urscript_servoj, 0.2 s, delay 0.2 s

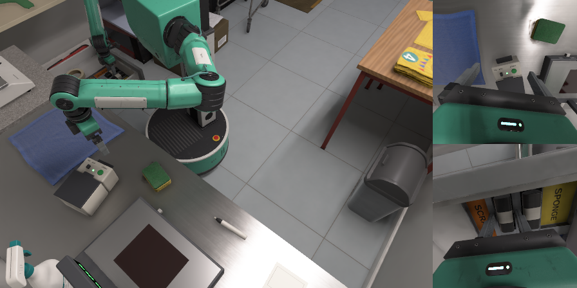R joints 56 86 -116 130 -139 50 -128, 242 -406 31, 0 1 -100, -18 98 1, 46. L joints 123 61 -108 93 -74 101 -149, 575 422 495, 0 0 -100, 0 100 0, 110. Torso joints 553. Base. Camera 609 1068 1229, -35 -44 -83, -77 64 -1
servoj([0.9827, 1.4989, -2.0216, 2.2669, -2.4190, 0.8792, -2.2260]) # right
rq_move(148) # right
servoj([2.1461, 1.0633, -1.8773, 1.6148, -1.2895, 1.7587, -2.6054]) # left
rq_move(0) # left
set_torso([0.553])
set_base([0.000, 0.000, 0.0000])

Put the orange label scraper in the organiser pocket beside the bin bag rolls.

servoj([1.0498, 1.5453, -1.9373, 2.3539, -2.2946, 0.9984, -2.3006]) # right
rq_move(161) # right
servoj([2.1451, 1.0621, -1.8775, 1.6130, -1.2894, 1.7584, -2.6062]) # left
set_base([0.000, 0.000, 0.0001])
